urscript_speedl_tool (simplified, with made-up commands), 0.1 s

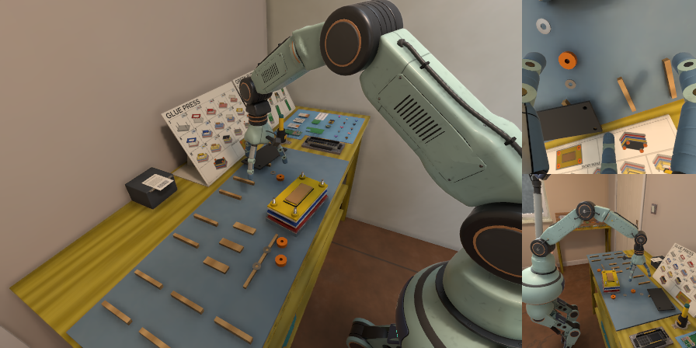R -22 467 728, 1 100 0, -99 1 -11, 142, tips 0 -83 146, 72 42 146, -72 41 146. Base. Camera 575, -3 58 82, 100 5 0

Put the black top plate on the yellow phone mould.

speedl(in_tool([-0.139, 0.067, 0.041, -0.01, 0.00, -0.60]), a=5)
rq_move(0)
set_thumb([0.000, 0.000, 0.000])
set_index([0.000, 0.000, 0.000])
set_middle([0.000, 0.000, 0.000])
set_base([0.000, 0.000, 0.00])
